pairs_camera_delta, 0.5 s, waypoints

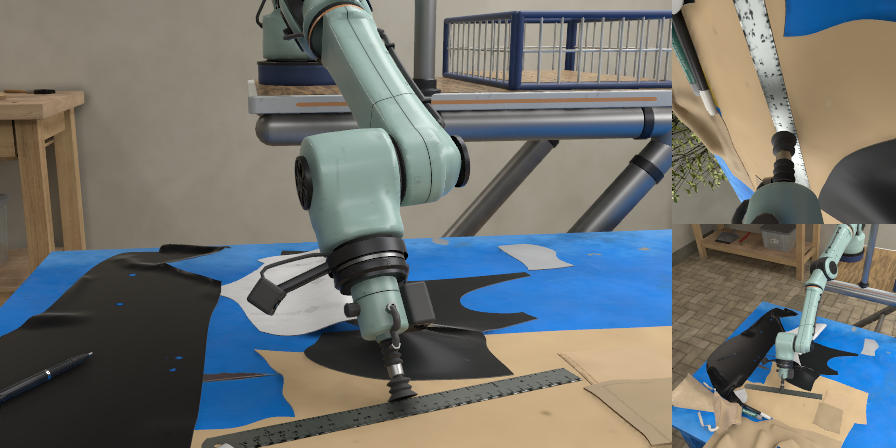R 54 140 610, 23 91 -33, -30 39 87, 40. Camera 290, -1 -97 -24

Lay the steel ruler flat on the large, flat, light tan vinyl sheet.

position x=-1 y=-10 z=+0 rotation rx=-0.1 ry=+0.0 rz=-0.1
